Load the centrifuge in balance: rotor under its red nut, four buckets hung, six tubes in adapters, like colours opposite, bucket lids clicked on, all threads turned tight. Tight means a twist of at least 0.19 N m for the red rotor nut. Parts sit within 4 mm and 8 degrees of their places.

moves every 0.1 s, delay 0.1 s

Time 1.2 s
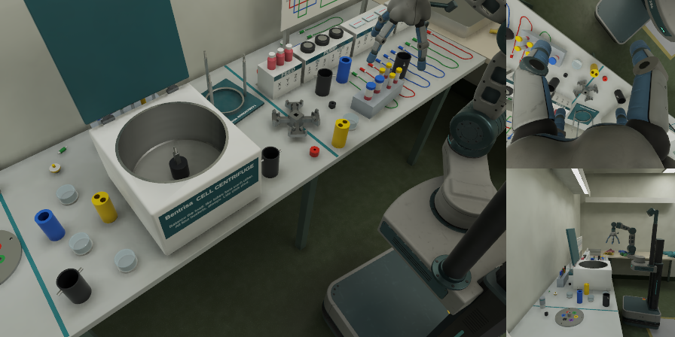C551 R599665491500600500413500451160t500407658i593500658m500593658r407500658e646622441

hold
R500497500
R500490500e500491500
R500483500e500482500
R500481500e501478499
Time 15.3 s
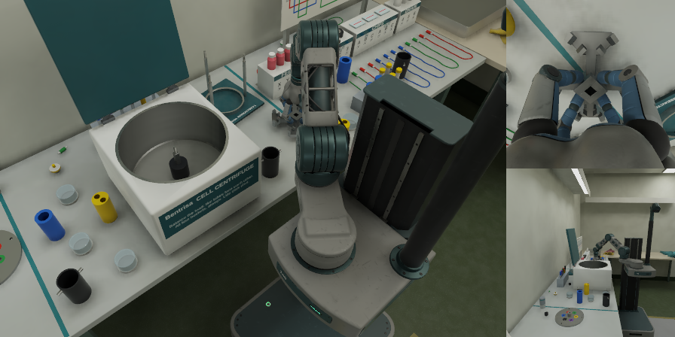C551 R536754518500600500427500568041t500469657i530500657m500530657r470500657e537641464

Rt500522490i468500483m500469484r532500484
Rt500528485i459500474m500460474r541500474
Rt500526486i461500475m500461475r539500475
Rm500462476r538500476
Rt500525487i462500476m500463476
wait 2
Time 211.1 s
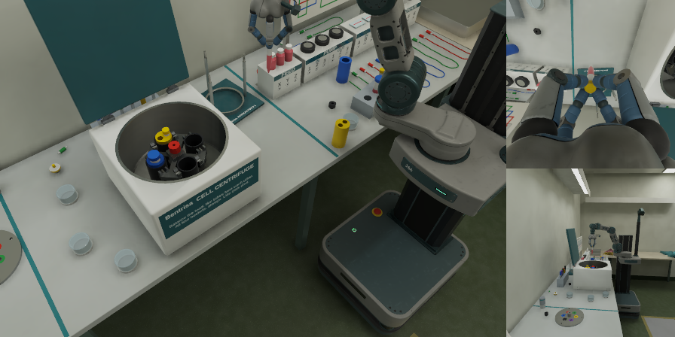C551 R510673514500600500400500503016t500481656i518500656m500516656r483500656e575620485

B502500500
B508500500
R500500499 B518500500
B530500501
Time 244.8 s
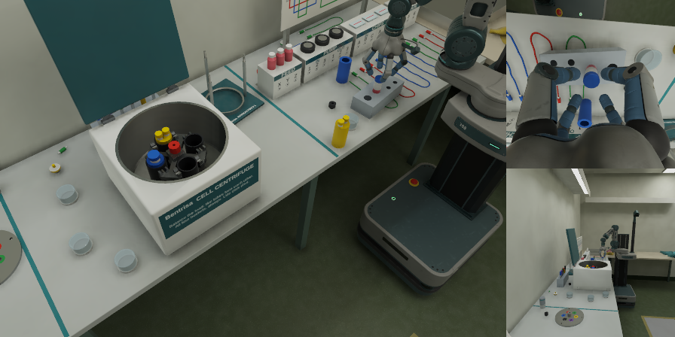C551 R614728548500600500400500505056t500463657i537500657m500538657r462500657e662613525

hold
hold
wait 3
R500501500t500505500i495500500m500496500r504500500
R500503499
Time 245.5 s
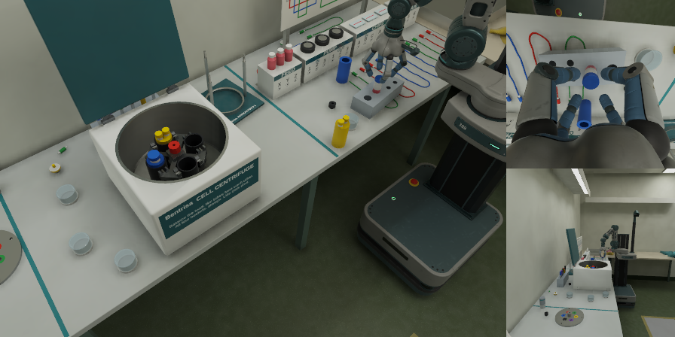C551 R614728547500600500400500505056t500463657i537500657m500538657r462500657e661613526

R501505499t500505500i495500500m500496500r504500500e498500506
R500506500t500501500i499500500m500499500r501500500e498500507
R500505501t500503499i494500499m500495499r505500499e497501505
R500505500t500501500i499500500m500498500r502500500e497501504
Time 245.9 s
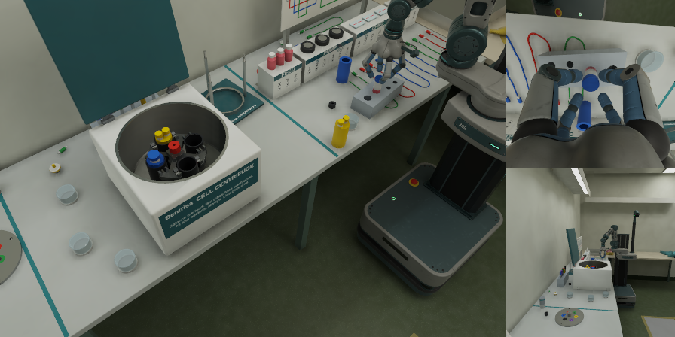C551 R614730547500600500400500505047t500468657i532500657m500534657r466500657e660613528

R500505499t500503499i495500498m500495499r505500499
R501505500t500499500i501500500m500501500r499500500
R500505500i502500501m500500501r500500501
R500505500m500501501r499500501
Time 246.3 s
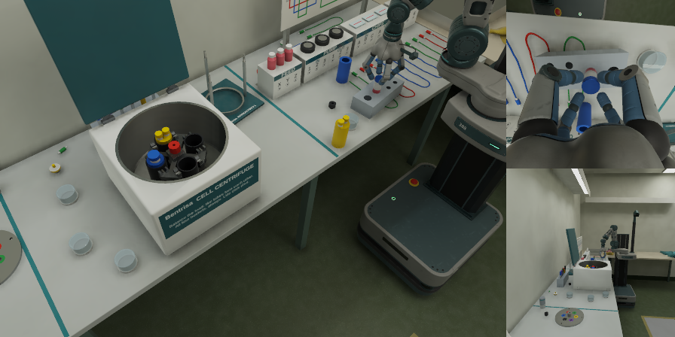C551 R614733547500600500400500505042t500470657i529500656m500531657r469500657e658614529

R500504500t500509501i497500501m500491501r509500501
Ri495500500m500495500r505500500e501500505
Rt500504500i494500500m500495500r505500500
Rt500501500i494500500r504500500
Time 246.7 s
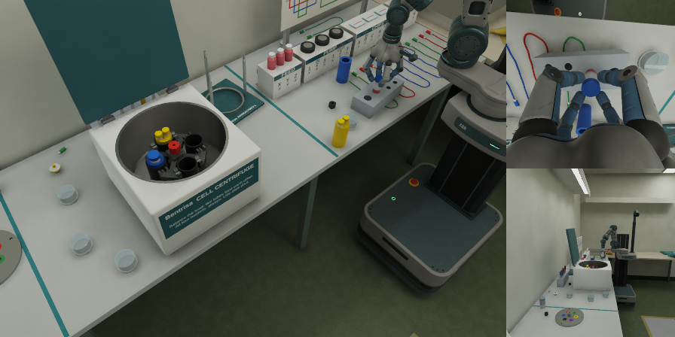C551 R614734547500600500400500505032t500475658i528500658m500527658r474500658e657614530

Rt500503499i498500499m500496499r503500499
Rt500508497i493500496m500491496r508500496
Rt500511496i487500494m500485494r514500494
Rt500511495i485500493m500483492r515500493
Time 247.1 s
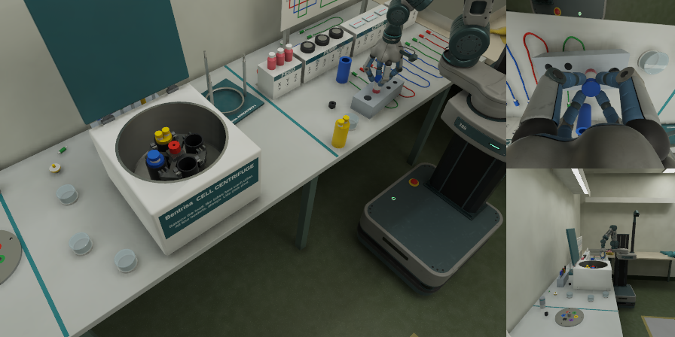C551 R614734547500600500400500505030t500476658i525500657m500526658r475500657e658614531

Ri486500494
R500493500e509500503
R500481500m500484493e521499503
R501468500e531498501
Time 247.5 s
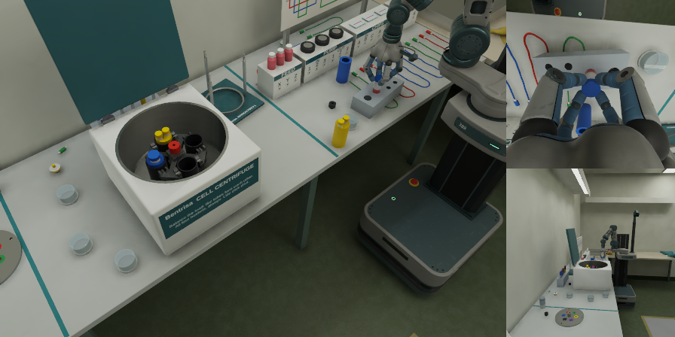C551 R614732547500600500400500505029t500477657i524500657m500525657r476500657e662614532

R500459500e535498501
R499459501e529499500
R498467503
R492476510
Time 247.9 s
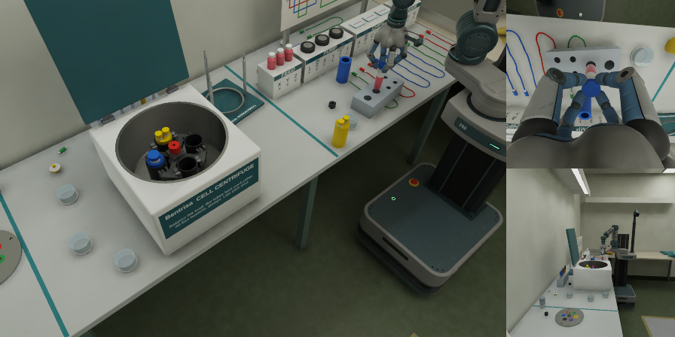C551 R614718547500600500400500505029t500477657i524500657m500525657r476500657e672613532

R484482522
R478485532
R474486538
R473487538
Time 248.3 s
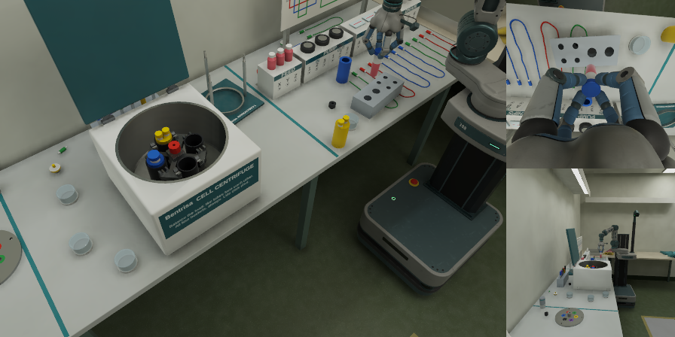C551 R608709556500600500400500505029t500477657i524500657m500525657r476500657e669613533

R474489537
R475490536
R474491537
R476496533
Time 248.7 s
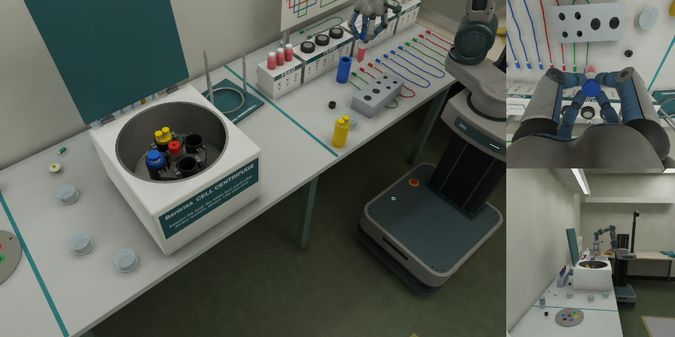C551 R597704572500600499400500505029t500477657i524500657m500525657r476500657e657616540

R482504526
R489511515
R496516506i487501495r514501494
R499514501
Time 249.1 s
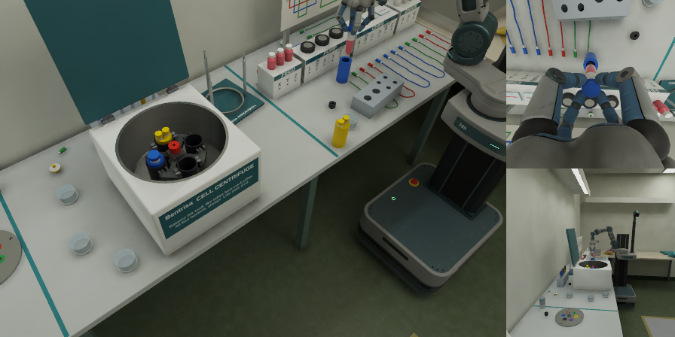C551 R589705583501600499400501505029t500477657i524500657m500525657r476500657e647620546

R501508500i487501495r514501494
Ri487501494r514501494
R500499499
Ri487501494r514501494
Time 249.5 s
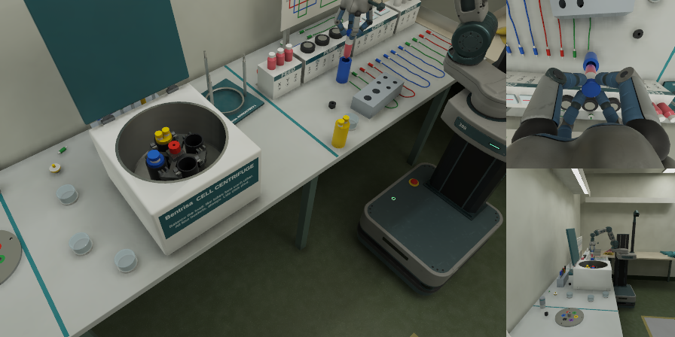C551 R589709583500600500400500505029t500477657i524500657m500525657r476500657e646620547

Ri487501494r514501493
R500500500i487501495r514501494
Ri487501495r514501494
Ri487501494r514501494
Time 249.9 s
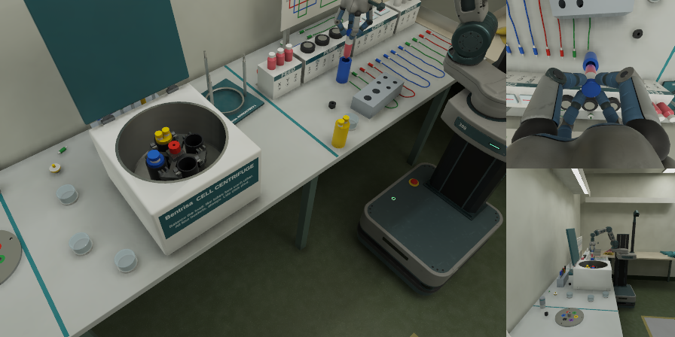C551 R589709583500600500400500505029t500477657i524500657m500525657r476500657e646620547

Ri487502494r514502494
Ri487502494r514502494
R500501500i487502494r514502494
R500503500i487502494r514502494
R500510500i487502494r514502494e500503504
R500520500i487502494r514502494
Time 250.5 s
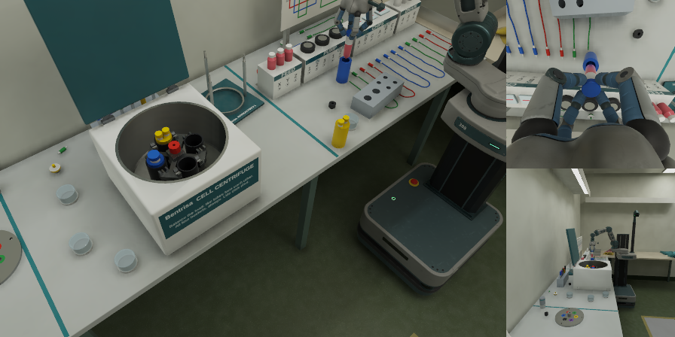C551 R589710583500600500400500505029t500477657i524500657m500525657r476500657e646621547

R500527500i487502494r514502494
R499530499i487502494r514502494
R500531499i487502494r514502494
R501531500i487502494r514502494
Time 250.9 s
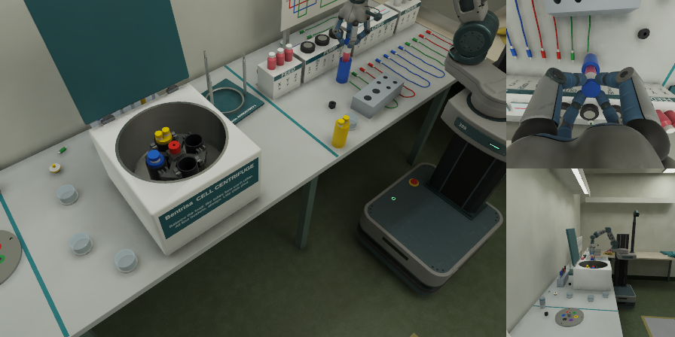C551 R588720583500600500400500505029t500477657i524500657m500525657r476500657e644623549

R501529500i488502494m501484492r514502494
R500526500i488502494m501484492r514502494
R500518500t500505498i494501497m500492497r507501497
Rt500501500i500500501m500500501r499500500
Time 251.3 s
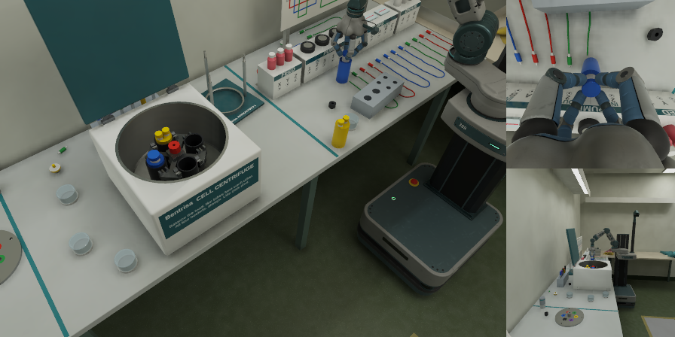C551 R589732583500600500400500505029t500477657i524500657m500525657r476500657e639626552

R500501500500501500500t500498500i502500500m500502500r498500500
Rt500496500i504500500m500504500r496500500
R500500500t500492500i506500500m500506499r494500500
Rt500493500i506500500
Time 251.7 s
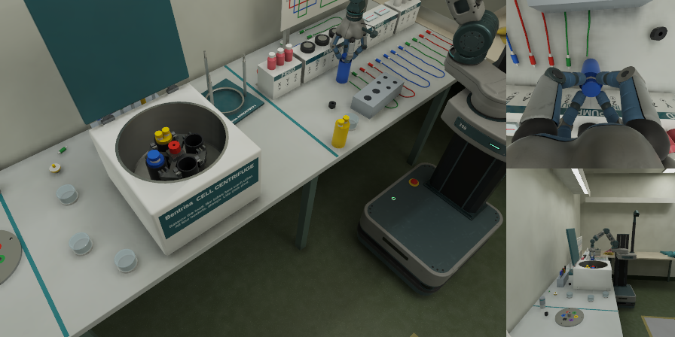C551 R589734583500600500400500506034t500475657i527500657m500528658r474500657e638627552

Ri503500500m500502500
Rt500499500
hold
R500497500
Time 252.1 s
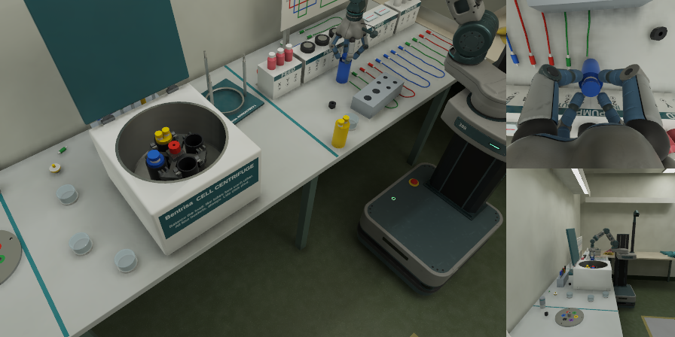C551 R589734583500600500400500506044t500468657i531500657m500532657r469500657e638627552

R500488500
R500480500t500493500i507500500m500507500r493500500
R500479499t500486500i514500500m500514500r486500500
R500485500
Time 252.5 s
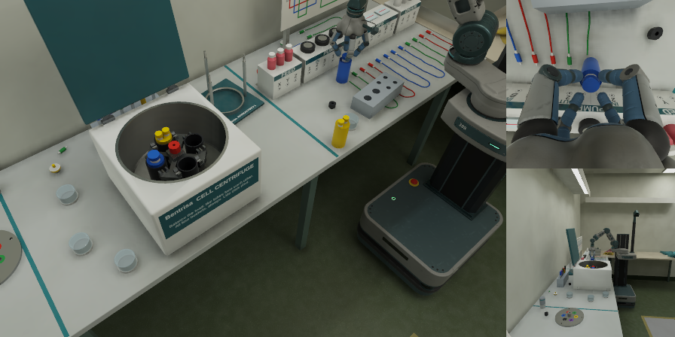C551 R589730583500600500400500506046t500467658i533500657m500533658r467500657e640625551

R500500501
R500510500500500500500
R500510500
hold
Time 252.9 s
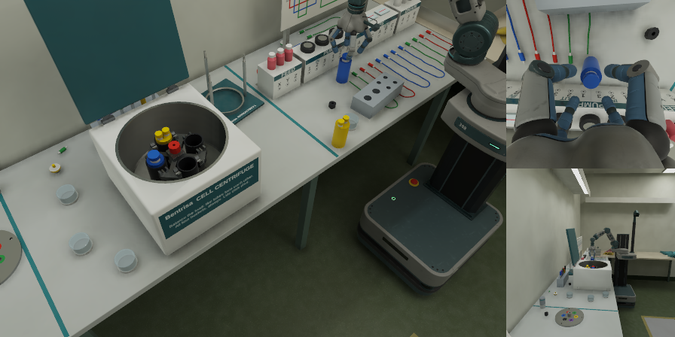C551 R589729583500600500400500506071t500455658i545500657m500545658r455500657e640625551

hold
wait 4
Rt500505500i495500500m500495500r505500500
R499502499
R499505499t500505500m500495500r505500500
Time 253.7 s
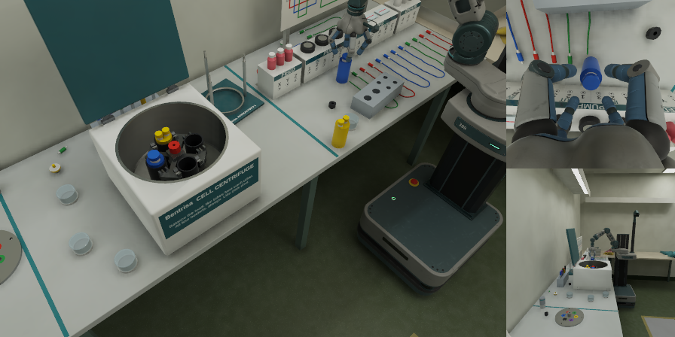C551 R589729583500600500400500506070t500456658i545500657m500545658r455500657e640625551

R500506499
R500505500t500507498i490500497m500489497r510500497
R500505500t500504499i495500499m500494499r505500499
R500505500t500499500i500500501m500501500r499500500
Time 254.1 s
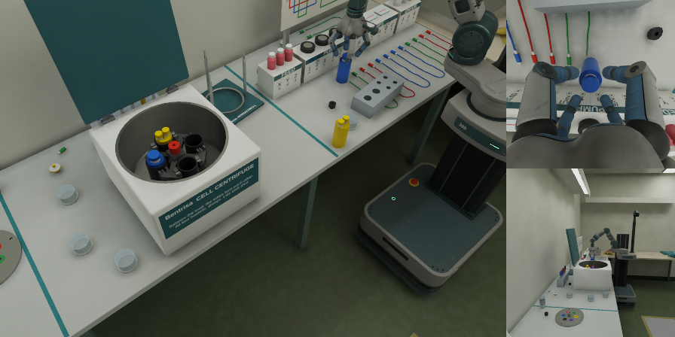C551 R588732583500600500400500506058t500462657i539500657m500538657r462500657e639626551

R500505500
R500505500m500504501
R500505500r499500501
R500505500
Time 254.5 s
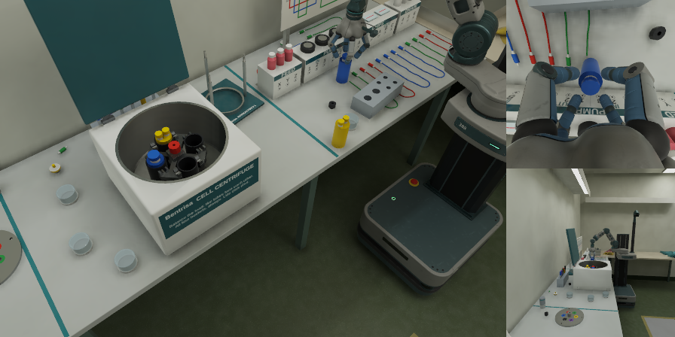C551 R588734583500600500400500506058t500461657i538500658m500538657r461500657e638627552

R500505500
R500505499
R500505499
R500505500e501504503
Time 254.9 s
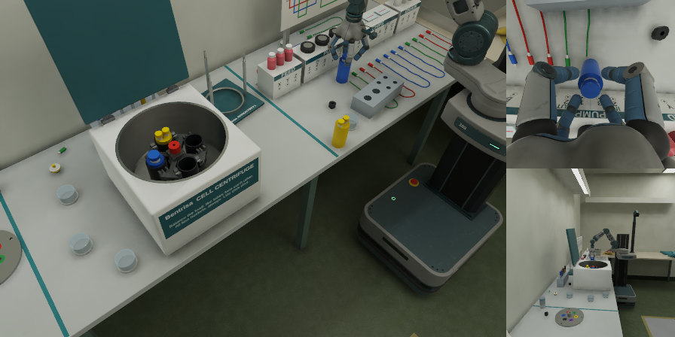C551 R588736583500600500400500506059t500461657i539500658m500539657r461500658e637627553

R500505500
R501505501
R500505500
R500505500t500506500i494500500m500495500r505500500
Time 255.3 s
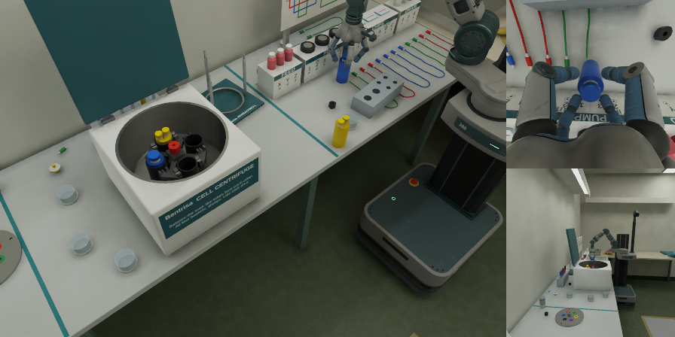C551 R588739583500600500400500506059t500461657i539500658m500539657r461500658e637629554

Rt500510500
Rt500504500i494500500r505500500
Rt500504500i495500500m500495500r505500500
Rt500498500m500495500r505500500
